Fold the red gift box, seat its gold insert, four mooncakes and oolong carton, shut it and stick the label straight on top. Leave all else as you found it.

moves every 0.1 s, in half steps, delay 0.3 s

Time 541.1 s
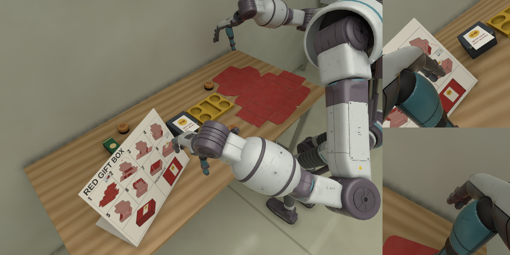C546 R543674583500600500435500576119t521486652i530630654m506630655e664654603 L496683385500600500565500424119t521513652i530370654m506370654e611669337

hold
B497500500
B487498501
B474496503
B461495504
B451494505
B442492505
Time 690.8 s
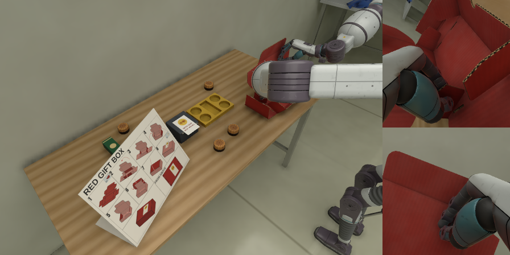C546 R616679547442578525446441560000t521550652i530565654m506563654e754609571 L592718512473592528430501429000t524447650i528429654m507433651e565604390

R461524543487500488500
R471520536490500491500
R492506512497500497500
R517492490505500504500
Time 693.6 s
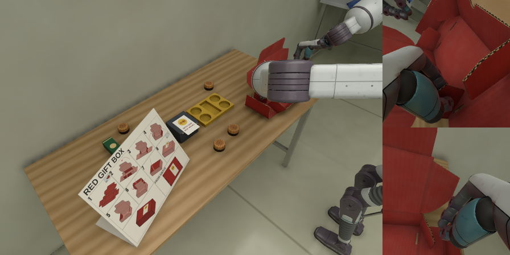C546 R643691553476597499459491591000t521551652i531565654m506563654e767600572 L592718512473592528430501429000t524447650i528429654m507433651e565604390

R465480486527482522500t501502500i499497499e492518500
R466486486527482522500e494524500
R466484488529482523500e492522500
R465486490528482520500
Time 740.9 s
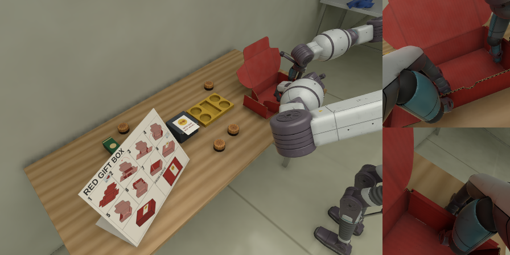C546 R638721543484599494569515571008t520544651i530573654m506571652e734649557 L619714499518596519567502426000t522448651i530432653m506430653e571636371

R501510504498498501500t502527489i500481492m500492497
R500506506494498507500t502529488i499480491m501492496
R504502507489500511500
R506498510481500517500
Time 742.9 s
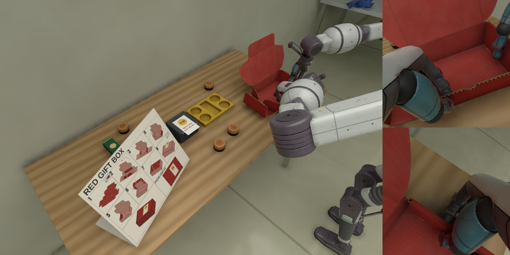C546 R638719543461587471561548563014t520541651i529575653m506576653e755649560 L619714499518596519567502426000t522449651i530432653m506430653e571636371

R491516495520500481500t501510498
R491516493520500481500
R493516494518500482500t501509498
R495512495t500510497
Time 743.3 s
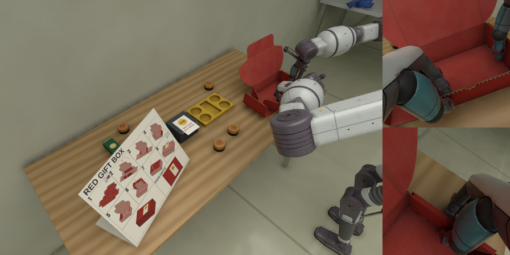C546 R638720544475596485567528569006t521545651i529572653m506571652e741648559 L619714500518596519567502426000t522448651i530432653m506430653e571635371

R497510497504498495500t500509497
hold
Ri500492498
Rt499508498i500494499
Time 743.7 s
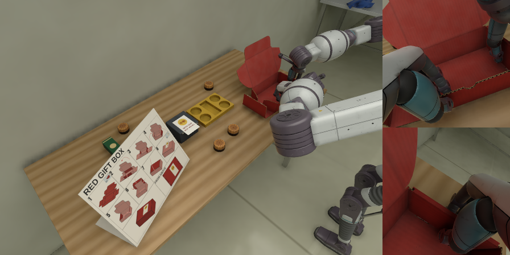C546 R638722543485599495569515571005t521545651i529571653m506570651e735649557 L619714500518596519567502426000t523448650i530431653m506429653e571635371

Rt499506499i500495499m500499501
Rt499505499i500496499
Rt498504499m500500501
hold
Rt498503499
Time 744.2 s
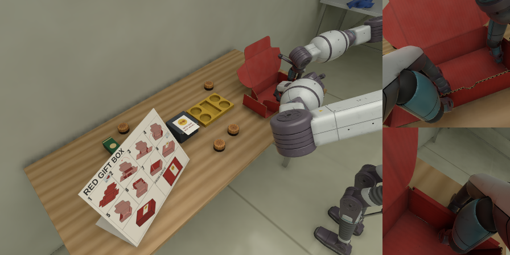C546 R638722543485599495569514571006t521545652i529571653m506570652e734649557 L619714500518596519567502426000t523448650i530431653m506429653e571635371

hold
Lt503477490i499516493m501508496
Rt499503499i500497499 L500522494t502484493i499512495m501506497
Rt499504499i500495499m501498500 L501520496t501490496i500508497m500504498
L501516496496502499500t500497499i500503499m500502500
L501514498t500501500i501500500m499500500
Rm500499499 L501512498t500501500i500499500m500499500
L500504500i500501500
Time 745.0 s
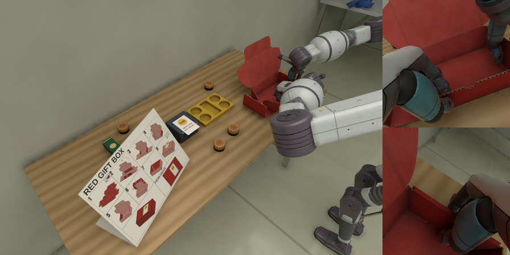C546 R638722543485599495569514571006t520544652i530571653m506570653e734649557 L619714500518597519567502426000t523448650i530430653m506429653e571635371

L501498502499502498500i499500500
Rt499505499m500498500 L501494504t500502500i500499500m500498500
L499494504500502500500t500508501i500493500m500494501
L501492502t500507501i500496500m500497501e497490503
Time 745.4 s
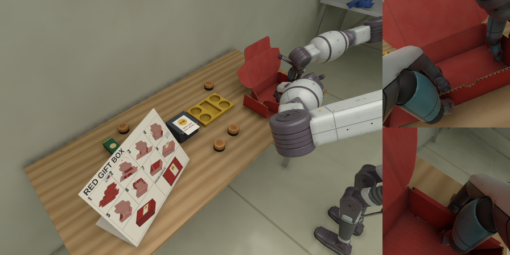C546 R638722543486599495569514571006t520544652i530570654m506570652e734649557 L619715499519597517566501425002t523450651i530429654m506428653e571636371

L501482502500502500500t499509501i500494500m500496500e495484505
L503466503t499505501m500498500e493480504
L507448504501500502500t500507501i500494500m500494500e493478504
L511436505503500505500t500509501i500492501m500492501
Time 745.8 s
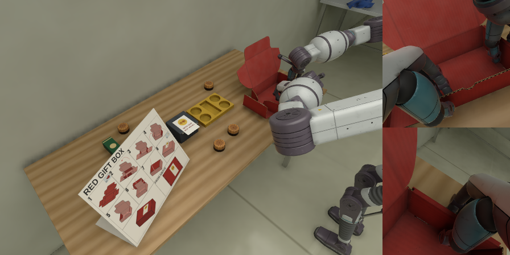C546 R638722543485599495569514571006t520543653i530570653m506569653e734649557 L619714500519597517565500424012t522456652i530424654m506423654e571634372

L515444506507500510500t500508501
Rt500507498i500495498m500498499 L522462504512498518500t500502500i500499500m500499500
L528482504516498525500t500501500i501500500m501500500
L530494504521498529500t500499500i500502500m500501500e512540522
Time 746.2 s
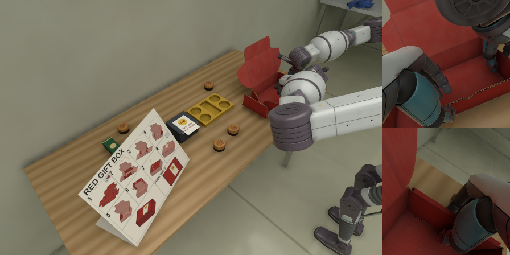C546 R638722543485599495569514571006t520543653i530570653m506569653e734649557 L620704501518597518565502424027t522465653i530418654m506417654e569630372

L532502505522496531500i500501500m500501500e516548525
L532502503524496534500t500499500m500502500e519554528
L534502503524496534500t500498500m500501500e520556531
L536504506524498532500t500494499i500504500m500502500e523560536
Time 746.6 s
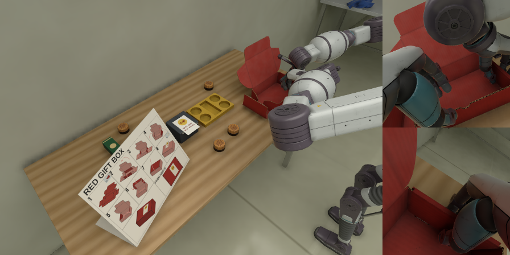C546 R638722543485599495569514571006t520543653i530570653m506569653e734649557 L624698502502596529564521426032t521468653i530415654m506415654e570634375

L543508516523498529500t500499500i500502500e528564547
L555516526522498527500t500496499i500503499m500502499e536570564
L569520542520498524500t500501500i500500501m500501500e547572584
L580528554517498519500t500498500i500501500m500501500e555574592
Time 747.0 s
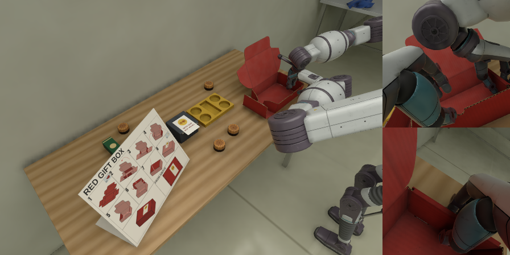C546 R638722543485599495569514571006t520544653i530570653m506569653e734649557 L631697504478586546557549434026t522464653i530418654m506417654e576648383

L579530558517500515500t500494499i500504499m500502500e559568592
L568530554513500512500t500502501i500499500m500499500e554558580
L541526547510500509500e540538557
L516522538507500506500i500497501m500499500e524518534
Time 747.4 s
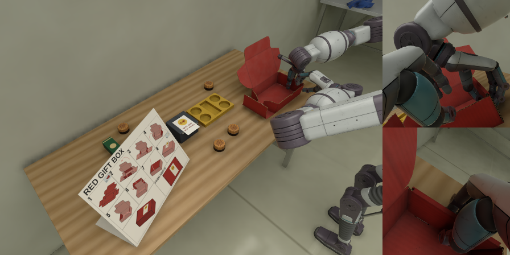C546 R638722543485599495569514572006t520543653i530570653m506569653e734649557 L645701513466575556549566443023t522463653i530420654m506419654e586662401

L494518529e508504515
L485514525e500498506
L487510515
hold
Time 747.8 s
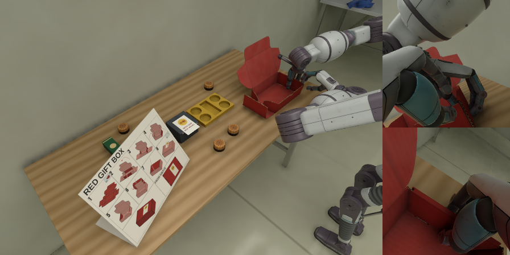C546 R638722543485599495569514572006t520543653i530570653m506569653e734649557 L652705522461569561545572447026t521465653i530419655m506418654e592667409

hold
L498500499m500499501
hold
hold
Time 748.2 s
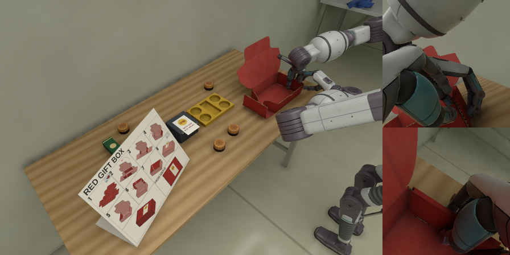C546 R638722543486599495569514571006t520543653i530570653m506569653e734649557 L650707525461569561545572447026t521466654i530418655m506419654e592667410

L495502505m499499500
L489504509
L487506511
L487506509
L490508506
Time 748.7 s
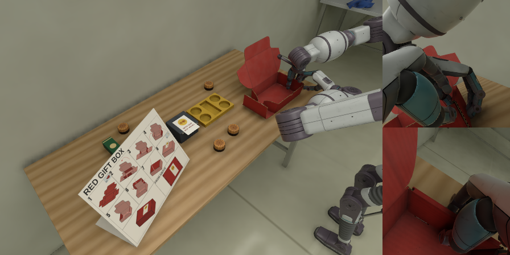C546 R638722543486599495569514571006t520543653i530570653m506569653e734649557 L649707525461569561545572447026t521466654i530418655m506419655e592667410

L492512506t500499500
L495514505
L497514503e499500502
L498516501e501500502
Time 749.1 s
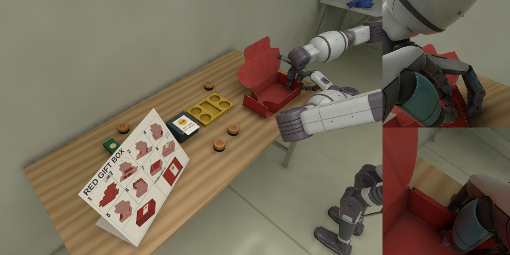C546 R638722543487599494569513571006t520543653i530570653m506569653e733649557 L648708527461569561545572447027t522466654i530418655m505419655e592667410

L498516501t499500500m501501500e502502501
L498518501e502504499
L498520501t499500499
L497524503i500503499
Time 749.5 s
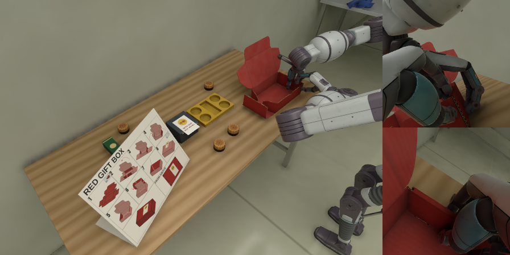C546 R638722543486599495569514571006t520543653i530570653m506569653e734649557 L647711527461569561545572447027t522465654i530418655m505418655e592667410

L497526503i500505499
L497530503i500507499
L496532505t500497500i500506499m500502499
L495534505t501496500
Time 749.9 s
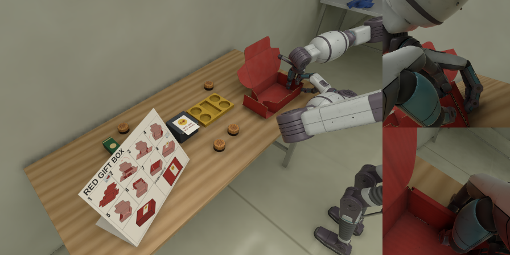C546 R638722543485599495569514571006t520543653i530570653m506569653e734649557 L648712527461568562544573448029t521465653i530414655m506419655e593668409

L493536504m500502499
L492534506
hold
hold
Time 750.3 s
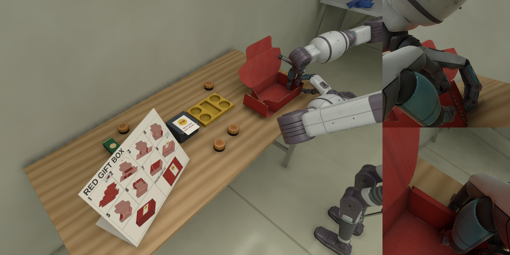C546 R638723543485599495569514571006t520543653i530570653m506569653e734649557 L648713526461566564544574450027t522462653i530409655m506420654e593669409

hold
L492532508
L492534508
L492536508e500498506
L490536507
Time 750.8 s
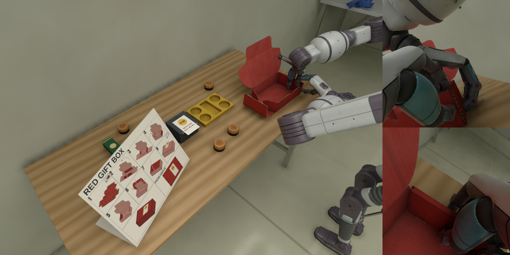C546 R638723543485599495569514572006t521543653i530570653m506569653e734649557 L648714526461566564544575450027t522461653i530406655m506421654e594670409

L489536509
L491538510
hold
hold
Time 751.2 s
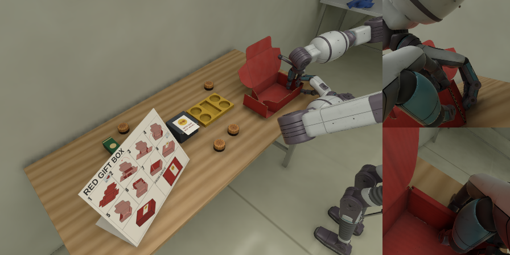C546 R638722543485599495569514572006t521543653i530570653m506569653e734649557 L648715526460565565544575451029t522461653i531403655m506421654e594670409

hold
R496504499503500497500t500515495i499491497m500496498
R496506499506500493500t501526490i499484494m500492496
R494508498507500491500t502531487i499481492m500490495 L490534507
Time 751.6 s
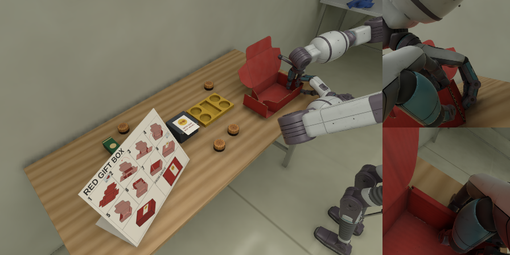C546 R638722543485599495569513572006t521543653i530570653m506569653e734649557 L648715526460565565543576451030t522461653i531400655m506421654e594670409

R496508499507498491500
hold
R498510499
R498510499501500498500
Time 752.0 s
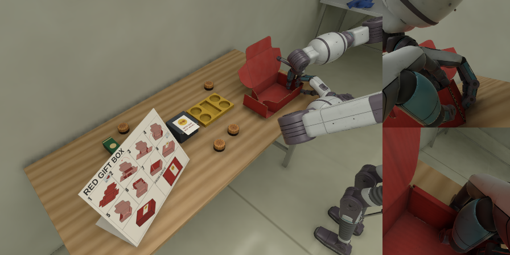C546 R638723543489599500569508572003t520545652i528569653m506568652e731650556 L648715526460565565543576451030t522461653i531400655m506421654e594670409

hold
hold
R500510500498500499500 L491536510
L492540508
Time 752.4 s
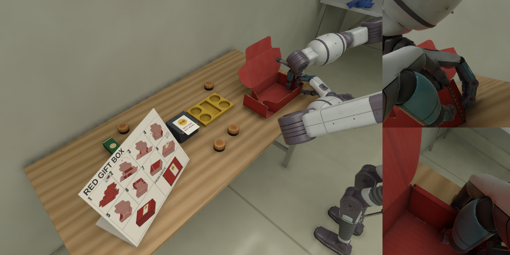C546 R638723543491600502569505572003t520545652i527569653m505568652e729650555 L648715526460565565543576451030t522461653i531400655m506421654e594670409

L492542508
L492542508
Rt502529488i502481492m501490495
hold
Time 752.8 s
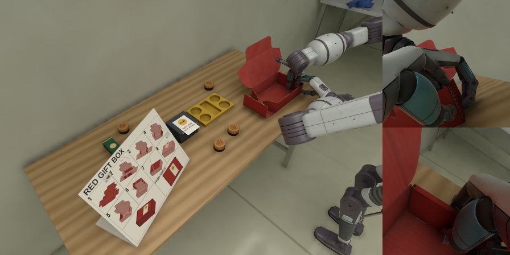C546 R638723543491600502569505572003t520545652i527569653m505568652e729650555 L648716526460565565543576451031t522461653i531398655m506421654e594670409

hold
hold
hold
hold
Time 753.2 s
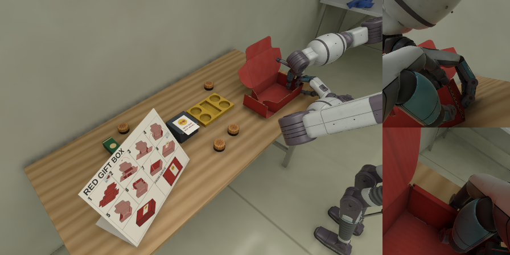C546 R638723543491600502569505572003t521545652i531569653m506568652e729650555 L648716526460564566543576452032t522461653i531396655m506421654e595671409

Rt500529488i498480491
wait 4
Rt500526490i500483493 L491528510
R498508501t499518494i500488496m501493497 L492516508
Rt500506498i500496499m500498499 L492506508e490488506
Rt500500499i499500500m499500500e499494502 L494500507e490486506
R498506499t500500499i500501500m500501500 L496494505e493486504
Rt500501500 L499488504t500497499i499515498e493488502
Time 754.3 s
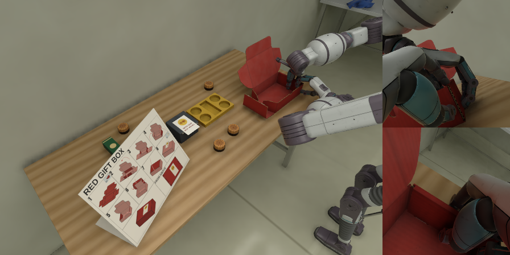C546 R638723543491600502569505572004t520545652i529569653m506568652e729650555 L648715526460565564543575451031t522462653i531400656m506421654e594670409

R500504500t500501500 L499482502e493490502
R500502500t500498500i500502499m500502499 L502478499e493490502
Rt500493500i500507499m500508500 L500474500t500495499
Rt501490500i500511500m500511501 L502476501t500498500i500502500m500501500
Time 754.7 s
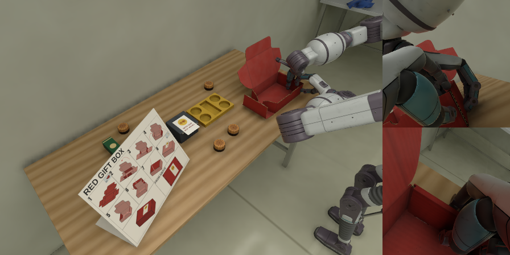C546 R638723543491600501569505572007t520543652i529571654m506570653e729649556 L647712527461568562544573448027t522465653i530412655m506421654e592668410

Rt501493501i500508501m500508502 L502486499t499504501i500500501m500498501
Rt501497501i500503502 Lm500496501
Rt500500501 Lm499496501
Lm499497501
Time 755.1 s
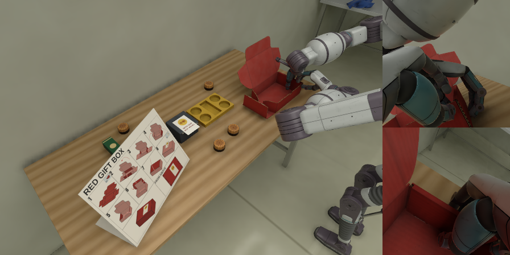C546 R637722543491600501569505572024t521536652i529580653m506579653e729649556 L648707527461569561545572447019t522460652i529419654m506422654e591666410

Lt500501500m499497500
R500502500500500500500 L500500500
R498504501 L498502501m500498500
R498506501499498502500 L496504501
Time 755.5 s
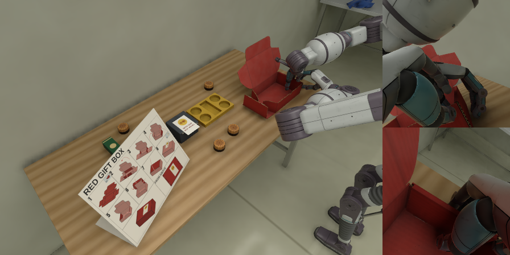C546 R637722543492600501569505572026t521534653i529581655m506581654e729649556 L648707527461569561545572447026t521465653i529418655m506419655e591666410

hold
hold
hold
Rt500503500i501497500m500498501 L495506503501498498500t500501500
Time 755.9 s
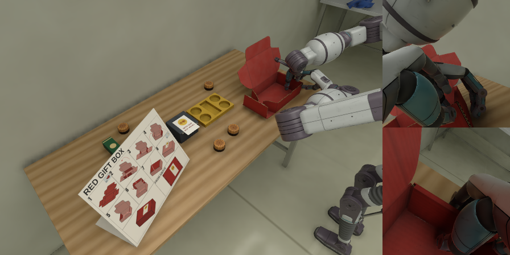C546 R637723543492600501569505572026t521535653i529581655m506581654e728649556 L648707527461569561544572447027t521465653i529418655m506417654e591666410

R501504502497498503500t501503499i500497499m500500501 L495512505501496498500t500502500i500499500m500498500
R501502504496498505500t501508498i500494498m500499499 L495514505501496498500
R502502507t501509498i500494498m500498499 L495512505501496498500
R501500504496498505500t501509498i500494499m500497499 L497506503
R501500504t500504500i500498500m500499500 L498504501m499499500
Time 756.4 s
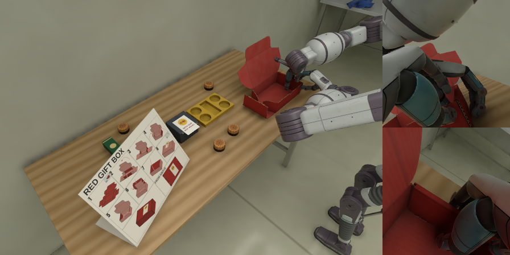C546 R637723543491600500569506572021t521537653i530578654m506579654e729649556 L647708527460569561546572448029t521466653i529418655m506417654e592667410

R501500502496496505500t500504499i500498500m500499500
R501502502t500504499i500497499
Rt500505499i500495499m500497500 Lm500500501
R501506502t500505499
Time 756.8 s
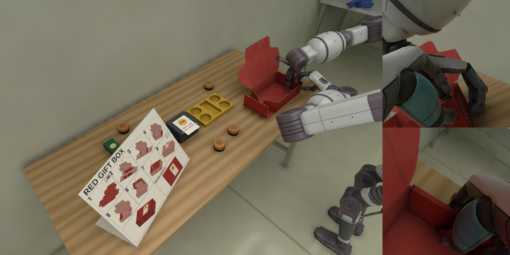C546 R637722544490599498569509572010t522545652i530573653m506577653e730648556 L646709528459569560547572449030t521467653i529417655m506416654e593668410

Ri500495499
Rt500506498m500498499
Ri500495498 Lm499499500
Rm500499500 Lm499499499
hold
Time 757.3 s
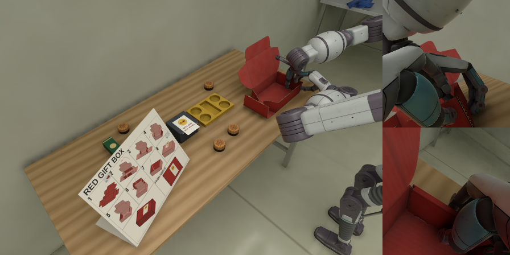C546 R637722545489599497568510573007t522546652i530572654m506574653e731648557 L646709528460569560547572449029t521467653i529417655m506417655e593668410

L503502503
L505502505m500498500
L507506506
L505508504498500499500
L504512501m501501500e504500507
L502514501
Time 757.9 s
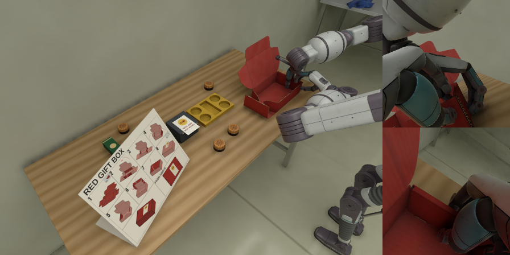C546 R637723545489599497568510573006t522546651i530572653m506573653e732648557 L647710528460569560547572449029t521467653i529417655m505416654e593669410

L502516501
L500518500
L498522501
L497524503i501504499
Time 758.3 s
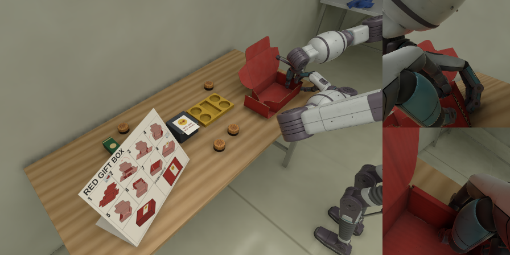C546 R637723545488599497568510573006t522546651i530572653m506573653e732648557 L647711529460569560547572449030t521467653i529417655m506417654e594669412

L495528503i501507499
L495532505i500510498
Ri499494499 L492534506i500512498e503504505
L492538506i499515498
